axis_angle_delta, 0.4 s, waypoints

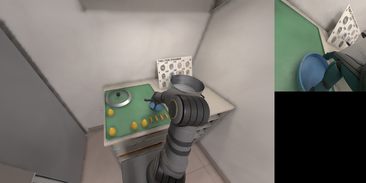R 477 -161 24, 0 -1 -100, 77 -64 0, 81, tips 13 -24 95, 18 98 100, 3 97 101. Base. Camera 21 135 618, 73 -21 -65, -27 -96 0

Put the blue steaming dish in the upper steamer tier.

position: 0.0 0.0 1.5; rotation: 0.65 -0.46 0.60 0.6; thumb: 0.0 0.5 0.3; index: -0.1 -0.9 0.3; middle: 0.0 -0.3 0.1
base: 0.0 0.0 0.0
